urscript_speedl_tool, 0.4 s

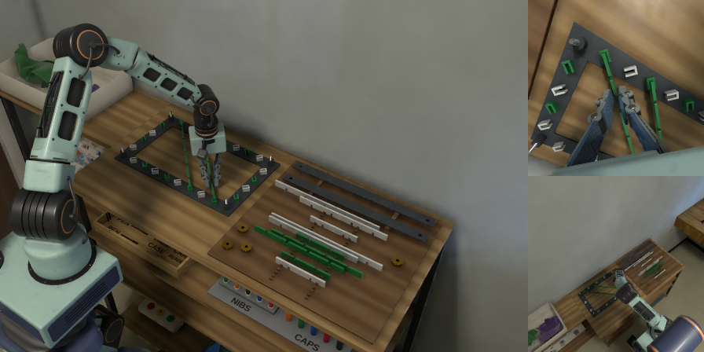R -157 1109 1201, 0 100 1, -98 0 -19, 12. Base. Camera 1147, 0 67 74, 100 0 0

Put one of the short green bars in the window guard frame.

speedl(in_tool([0.000, 0.000, -0.016, 0.00, 0.00, 0.00]), a=5)
rq_move(233)
set_base([0.000, 0.000, 0.000])
